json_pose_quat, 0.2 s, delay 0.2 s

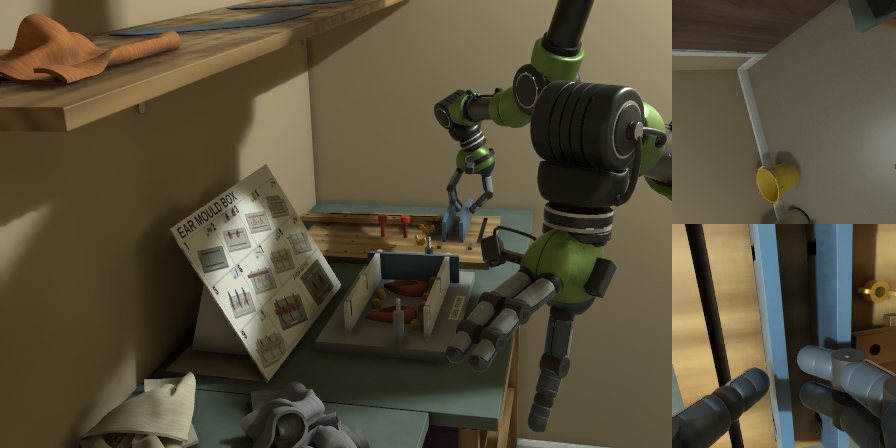R 106 -680 77, 16 -11 -98, 82 -54 20, 16, tips 0 -17 145, 12 16 147, -12 16 147. L 683 496 325, 66 30 -69, -63 -29 -72, 126, tips 0 75 145, 12 -74 147, -12 -74 147. Base. Camera 1018 1059 690, -30 -90 -31, -94 33 -5
{"right": {"position": [0.106, -0.680, 0.077], "rotation": [0.087, 0.877, 0.470, 0.046], "gripper": 0.016, "thumb": [0.000, -0.017, 0.145], "index": [0.012, 0.016, 0.147], "middle": [-0.012, 0.016, 0.147]}, "left": {"position": [0.683, 0.496, 0.325], "rotation": [0.331, -0.775, 0.495, -0.211], "gripper": 0.126, "thumb": [0.000, 0.075, 0.145], "index": [0.012, -0.074, 0.147], "middle": [-0.012, -0.074, 0.147]}, "base": [0.000, 0.000, 0.000]}

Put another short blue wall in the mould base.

{"right": {"position": [0.106, -0.680, 0.065]}, "left": {"rotation": [0.330, -0.775, 0.495, -0.212]}}
